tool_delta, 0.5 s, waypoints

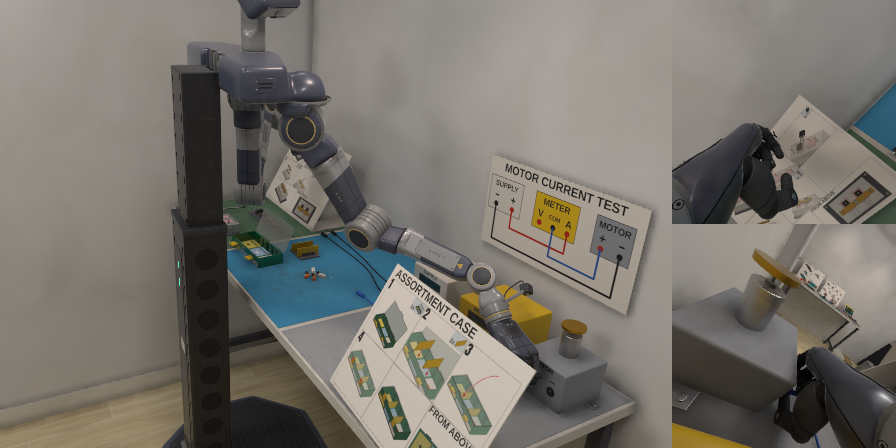R 438 780 1096, 13 98 -13, 37 -17 -91, 5, tips 15 33 105, 18 61 109, 7 45 62, -10 43 56, -22 41 51. L -84 549 2073, 15 94 31, -89 26 -37, 12, tips 17 -28 106, 17 -66 108, 6 -43 74, -10 -41 66, -22 -39 59. Base. Camera 811, 2 36 93, 100 -4 0

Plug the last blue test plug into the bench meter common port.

R475516424500500500508t502495501i499505500m499499512r500498510l500498508 L500501500500500500501t500501501i500499500m500500500r500500500l500499499 B500500499
